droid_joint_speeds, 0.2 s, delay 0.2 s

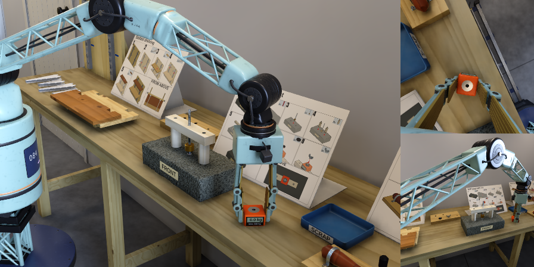R joints 28 63 53 0 64 55, 949 -494 31, 0 0 -100, -99 -12 0, 60. Torso joints 45. Base. Camera 877 -1684 766, -6 92 -39, 100 7 1

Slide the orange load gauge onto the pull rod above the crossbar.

[0.00, -0.03, -0.01, 0.00, 0.04, 0.02, 0.73, 0.000, 0.000, 0.000, 0.00]
